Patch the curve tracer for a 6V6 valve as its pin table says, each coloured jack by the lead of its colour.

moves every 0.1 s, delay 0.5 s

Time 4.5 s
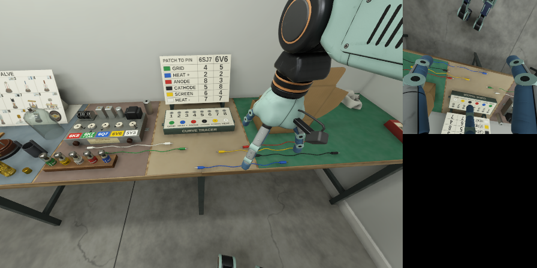C547 R537574310500600500402500519142t500418647i571541647m429541647e554507225 E511547

hold
B502502502
B506506506
B511512511
B517519516
B523525521
B527529525
B529532528
B531535530
B532536531
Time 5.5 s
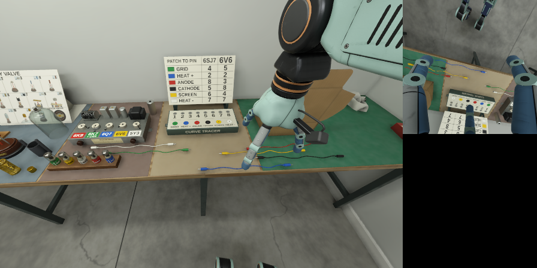C547 R537574310500600500402500519142t500418647i571541647m429541647e554508225 E511547

B532535531
B531534531
B530533529
B527529525
B522524521
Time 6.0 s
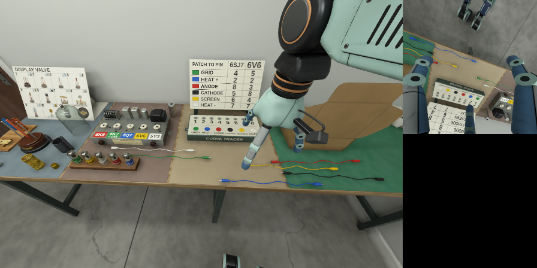C547 R537574310500600500402500519142t500418647i571541647m429541647e554507225 E511547

B518519517
B513514513
B507508507
hold
hold
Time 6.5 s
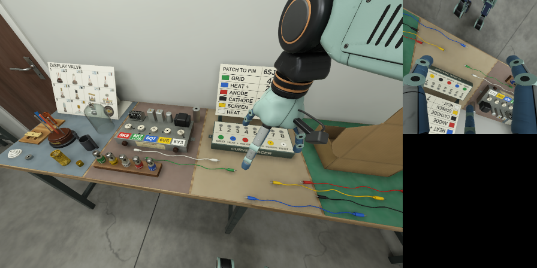C547 R537574310500600499402501519142t500418647i571541647m429541647e554507224 E511547

hold
hold
hold
hold
hold
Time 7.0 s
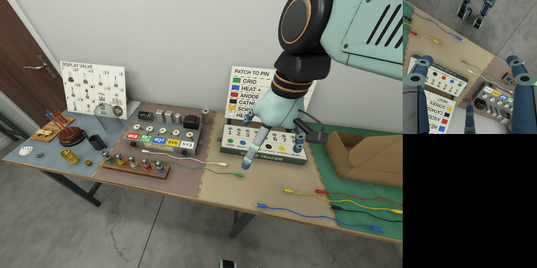C547 R537574310500600500402500519142t500418647i571541647m429541647e554507225 E511547

E493503
E472512
E444524
E424532
E424532
E447522
hold
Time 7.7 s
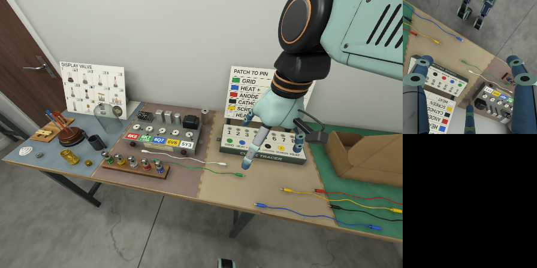C547 R535574311500600500402500517142t500418647i571541647m429541647e554507226 E510547

hold
hold
hold
hold
hold
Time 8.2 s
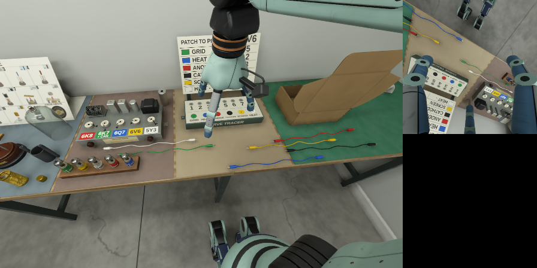C555 R506571321500600500401500484142t500418647i571541647m429541647e552505247 E491556

R510513505t500504500i496498500m504498500
R520527511499502500500t500512500i490494500m510494500
R524533514496512500500i490494500m510494500
R524534515493523501500t500509499i491495499m509495499
R522531514490531501500t500506500i491495500m509495500
R520527512489535501500t500506500i490495500m510495500
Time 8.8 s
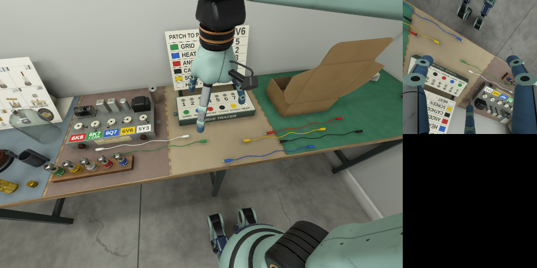C556 R506573322500600500402500482142t500419647i570540647m430540647e552504248 E490556

R518524510489536502500t500506500i490494500m510494500
R517523510489537502500t500507500i490494500m510494500
R516522510488537501500t500507500i490494500m510494500
R516521509488536501500t500508500i490494500m510494500
R516521508487536501500t500508500i490494500m510494500
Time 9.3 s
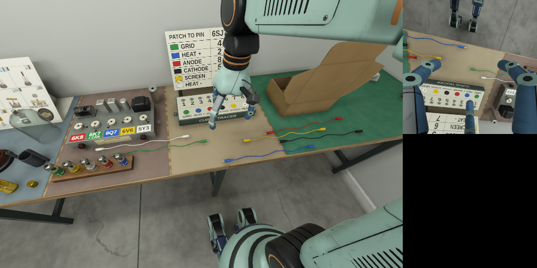C556 R518590328495599486403499526110t500435647i553531647m447531647e547506257 E490556

R516521508487536501500t500509500i490494500m510494500
R515521509486536501500t500509500i489494500m511494500
R515520508486535501500t500511500i489494500m511494500
R515520508485535501500t500512500i489494500m511494500
R516520508484534502500t500512500i490494500m510494500
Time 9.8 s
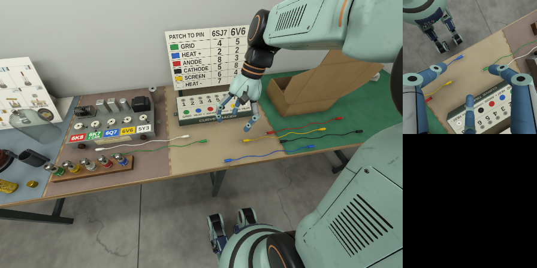C556 R527602333477593472443510581079t500446647i538522647m462522647e546510270 E490556

R516521508483534502500t500512500i495497500m505497500
R516521508482534502500t500513500i496498500m504498500
R516522508482533502500t500504500i497498499m503498499
R517523508481533503500t500503498i493496497m507496497
R517525508480532503500t500505500i500499500m501500500
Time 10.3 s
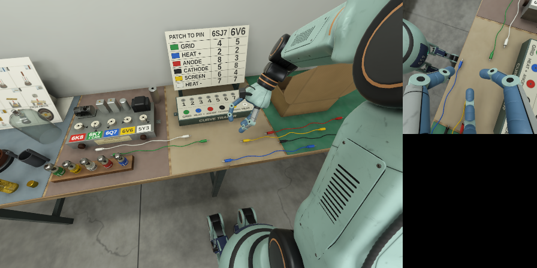C556 R534613338455584469504536593043t500464647i522513647m478513647e551515283 E490556

R518527509478532504500t500505499i497498499m503498499
R519530509477531505500t500507498i493496497m507496497
R518533509479528505500t500501501i502502501m498501501
R514535507487517502500
R508533504495506500500t500498501m494503502
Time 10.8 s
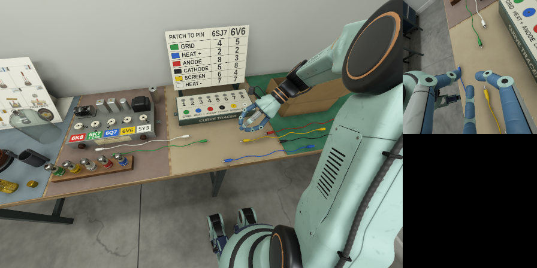C556 R543625342434571476551566555025t500475646i516509645m484509645e561524295 E490556

R503520501500501500500
Ri501500500
R500500500
hold
R500501499
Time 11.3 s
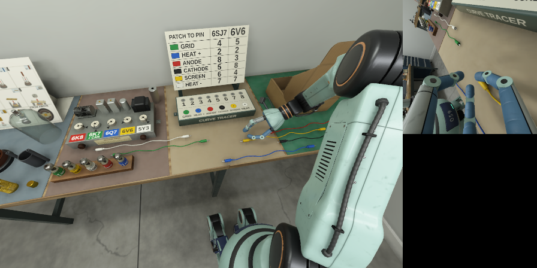C556 R550642346422561485560579511026t500478647i518511647m483510646e572538307 E490556

R502506494t500506498i492495497m508495497
R504511491500501499500t500502500i498499500m502499500
R503513493t500508497i489494495m511494495
R501512497t500498501i501501501m499501501
R500509500t500498502i503502502m497502502
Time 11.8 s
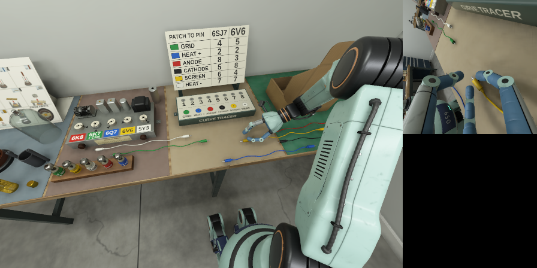C556 R551644346422561485560579511027t500478646i518511647m481511647e573539307 E490556

R500506501t500497502
hold
Ri502501500
R500501500
Ri502502501m498502501
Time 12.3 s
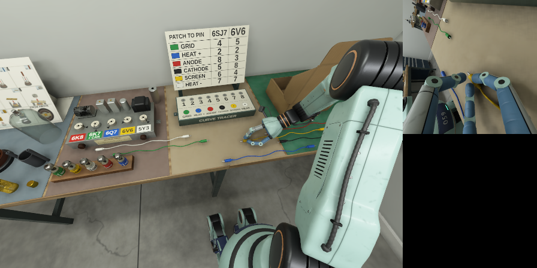C556 R552650344422561486560579511018t500481646i514508646m486508645e574541309 E490556

Ri491496500m509496500
Ri484492492m516491491
hold
Ri488496492m512496492
Ri489500495m511501495
Ri490501496m511502496
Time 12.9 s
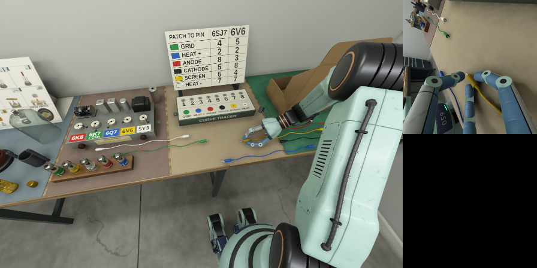C556 R552651344422562486561579511020t500481647i516508646m485508646e574541309 E490556

hold
Ri489499495m511500496
hold
hold
R500480500501499498500
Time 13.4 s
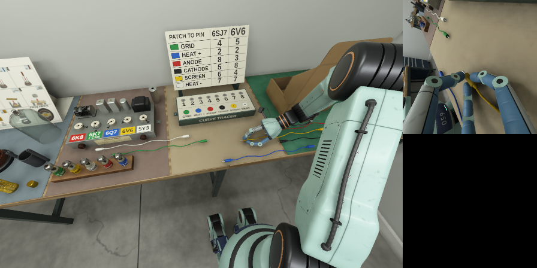C556 R552651344422562486561579511013t500481647i512503644m488502644e574541309 E490556

R498459500501497496500
R489446497502494492500
R477442495502489489500
R460450492500484487500
R446462490497480486500
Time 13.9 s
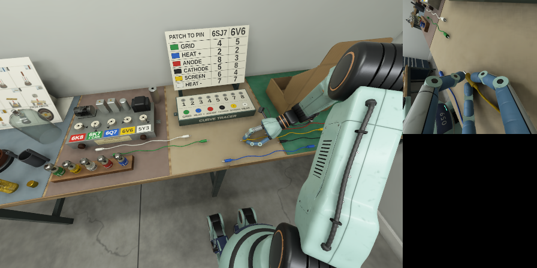C556 R552650344423562486561579511013t500481647i512504644m488504645e573539307 E490556

R437474489496478486500
R434481488497477485500
R432483487499477483500
R432483486502478482500
R432482488506480483500
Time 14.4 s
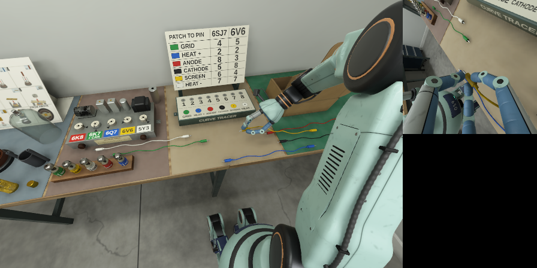C556 R539623341440576474571565526013t500481647i512504644m488504645e555521291 E490556

R438482493509484483500
R467484515512495481500
R501487539515507481500
R527491550515515480500
R540495551515519479500
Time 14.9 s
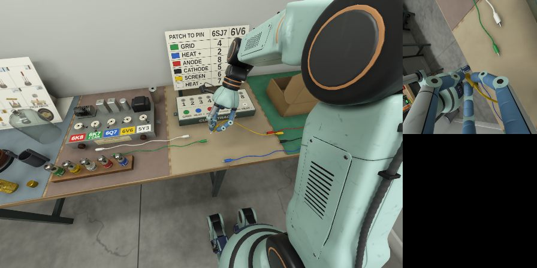C556 R505613333483588456571542556013t500481647i512504644m488504645e536518286 E490556

R544497550516520479500
R546498551517520480500
R546498552517520480500
R546500551517520481500
R545507549516518482500
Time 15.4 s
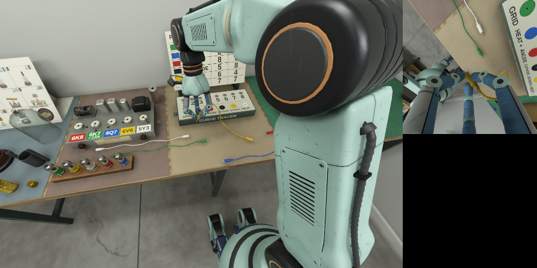C556 R500606349517596478582499557013t500481647i512504644m488504645e528523290 E490556

R542518547515516483500
R531538535510513483500
R519554522504509484500
R510554510501505489500
R504545503500501494500
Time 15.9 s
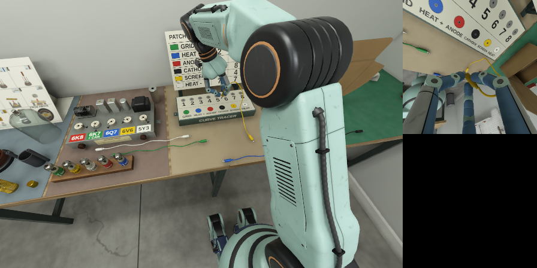C556 R525605377546589494588456517013t500481647i512504644m488504645e528535303 E490556

R502526499500500497500
R501508499
hold
hold
hold
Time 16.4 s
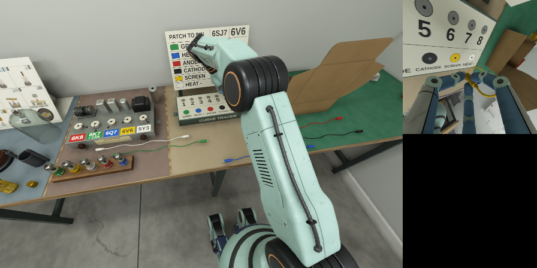C556 R537626391566575494575434495013t500481647i512504644m488504645e524555316 E490556

hold
hold
R502508499499499499500
R503515499498498498500
R502513500
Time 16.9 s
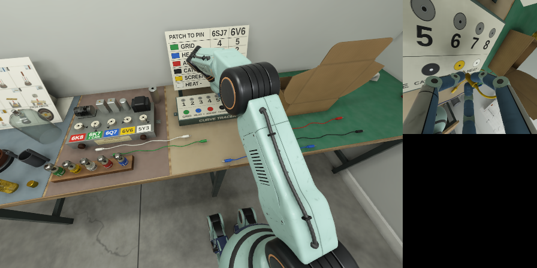C556 R537630391567574495574432496013t500481647i512504644m488504645e523556317 E490556

R500506500
R500505500
R500506500
R500504500
hold
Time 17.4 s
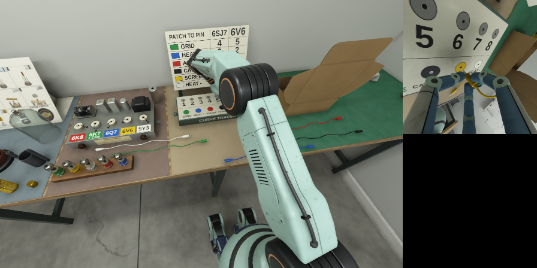C556 R538634391569572494572431498013t500481647i512503644m488504645e523558318 E490556

hold
hold
hold
R501501500502502502500
R501502499503503503500
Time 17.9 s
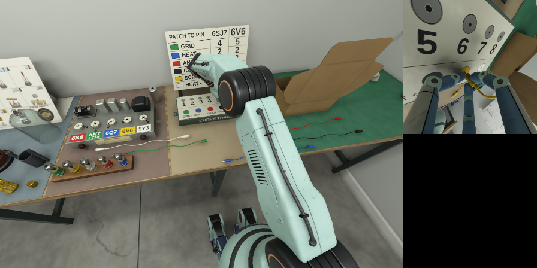C556 R538636391569572494572431498013t500481647i512504644m489504645e523559318 E490556

R501503499502502503500
R500504500
R500506500
R500506500
hold
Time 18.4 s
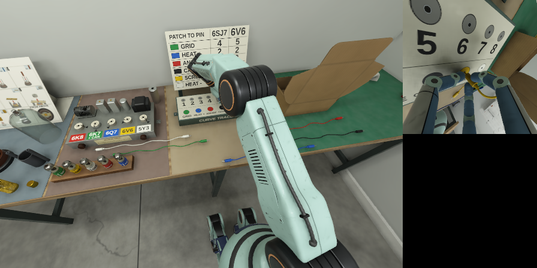C556 R538637390567574495574433494013t500481647i512504644m489504645e523558318 E490556

hold
R500502500i492498496m508498496
R500500500500500501500i497499499m503499499
R502499500501500509500t500499500i501500500m499500500
R504497500502500518500t500497500i502502500m497502500
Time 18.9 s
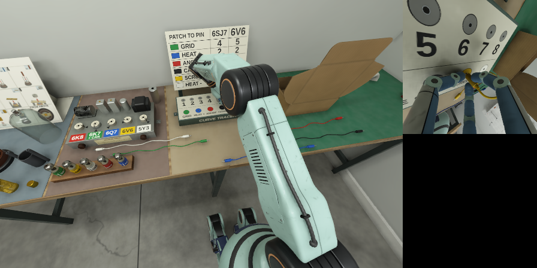C556 R538638391566575495575434494013t500481646i512505645m489505645e524558318 E490556

R505496500502500523500t500497500i503502500m497502500
R506496500501500524500
R505497500501500523500
R504498500502500521500i503503501m496503501
R503498501502500514500i503504501m496504501
hold
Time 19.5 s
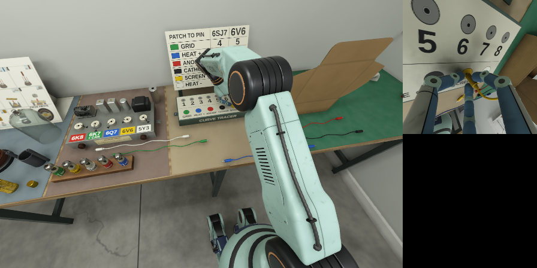C556 R538638390548588496587452493019t500479646i515506645m486506645e530549315 E490556

R500500500i502502501
hold
Rt500505500i497499501m504498500
hold
Rt500505500i496498500m504498500
